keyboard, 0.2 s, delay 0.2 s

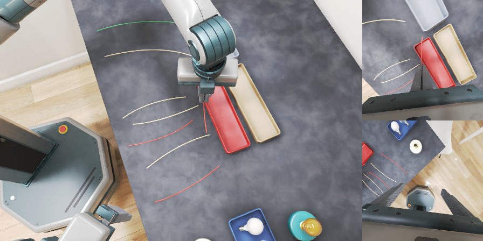R -159 520 -69, 0 100 0, -50 0 -86, 128. L 37 677 291, -1 100 1, 100 1 -4, 1. Camera 743, -4 95 32, 100 4 0

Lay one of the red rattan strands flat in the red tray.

L> d19 f9 s6 q7 x1
